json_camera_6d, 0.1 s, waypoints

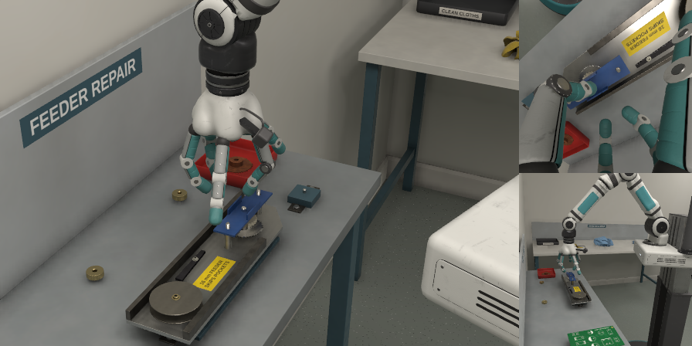R -46 12 1182, -2 86 50, -91 -22 35, 48, tips 0 -32 147, 111 -36 131, 18 26 147, -19 26 146, -109 -35 133. Base. Camera 725, 2 -87 -50
{"arm": {"position": [-0.046, 0.012, 1.182], "rotation": [-0.409, 0.453, -0.792, -0.912, -0.219, 0.346], "gripper": 0.048, "thumb": [0.000, -0.032, 0.147], "index": [0.111, -0.036, 0.131], "middle": [0.018, 0.026, 0.147], "ring": [-0.019, 0.026, 0.146], "little": [-0.109, -0.035, 0.133]}, "base": [0.000, 0.000, 0.000]}

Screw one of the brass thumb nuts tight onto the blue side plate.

{"arm": {"position": [-0.052, 0.013, 1.180], "rotation": [-0.423, 0.446, -0.789, -0.906, -0.229, 0.356], "gripper": 0.049, "thumb": [0.000, -0.032, 0.147], "index": [0.111, -0.036, 0.131], "middle": [0.018, 0.026, 0.146], "ring": [-0.019, 0.026, 0.146], "little": [-0.112, -0.036, 0.130]}, "base": [0.000, 0.000, 0.000]}
